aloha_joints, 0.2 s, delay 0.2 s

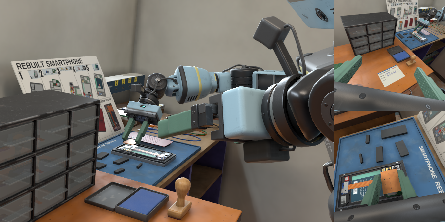R joints 107 43 -88 68 -53 59 -66, 641 -211 55, 15 70 -70, 98 -22 -2, 35. L joints 21 56 59 119 -67 91 -32, 370 445 289, 64 -64 -42, -74 -66 -13, 110. Torso joints 399. Base. Camera 340 923 419, 17 -96 -22, -97 -20 10
[0.359, 0.979, 1.036, 2.072, -1.167, 1.583, -0.554, 1.00, 1.863, 0.758, -1.531, 1.195, -0.934, 1.027, -1.161, 0.32, 0.399, 0.000, 0.000, 0.000]

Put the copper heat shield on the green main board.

[0.359, 0.979, 1.036, 2.072, -1.167, 1.583, -0.554, 1.00, 1.851, 0.758, -1.524, 1.175, -0.927, 1.041, -1.190, 0.29, 0.399, 0.000, 0.000, 0.000]
